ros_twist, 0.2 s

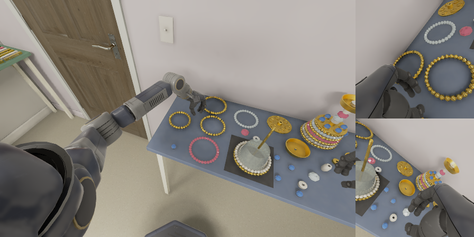R 402 -329 215, 0 0 -100, 100 0 0, 19, tips 15 30 125, 24 64 125, 7 64 125, -10 40 66, -21 39 60. L 632 129 58, -7 -8 -99, -85 53 2, 21, tips 15 -29 124, 24 -65 124, 6 -65 124, -10 -41 66, -21 -39 59. Base. Camera 106 27 630, 60 23 -76, 36 -93 0

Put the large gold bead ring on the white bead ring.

right_twist: {linear: {x: 0.000, y: 0.000, z: 0.000}, angular: {x: 0.00, y: 0.00, z: 0.00}}
right_gripper: {position: 0.019}
right_thumb: {thumb_x: 0.000, thumb_y: 0.000, thumb_z: 0.000}
right_index: {index_x: 0.000, index_y: 0.000, index_z: 0.000}
right_middle: {middle_x: 0.000, middle_y: 0.000, middle_z: 0.000}
right_ring: {ring_x: 0.000, ring_y: 0.000, ring_z: 0.000}
right_little: {little_x: 0.000, little_y: 0.000, little_z: 0.000}
left_twist: {linear: {x: 0.212, y: -0.090, z: -0.023}, angular: {x: 0.20, y: -0.17, z: 0.09}}
left_gripper: {position: 0.024}
left_thumb: {thumb_x: 0.000, thumb_y: 0.000, thumb_z: 0.000}
left_index: {index_x: 0.000, index_y: 0.000, index_z: 0.000}
left_middle: {middle_x: 0.000, middle_y: 0.000, middle_z: 0.000}
left_ring: {ring_x: 0.000, ring_y: 0.000, ring_z: 0.000}
left_little: {little_x: 0.000, little_y: 0.000, little_z: 0.000}
cmd_vel: {linear: {x: 0.000, y: 0.000}, angular: {z: 0.00}}
